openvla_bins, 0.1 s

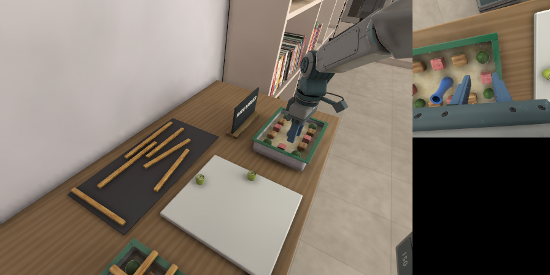R 275 -8 739, -5 78 62, -65 45 -62, 37. Base. Camera 537, 4 -79 -62

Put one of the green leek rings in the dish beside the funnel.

114 137 121 128 132 131 86 128 128 128
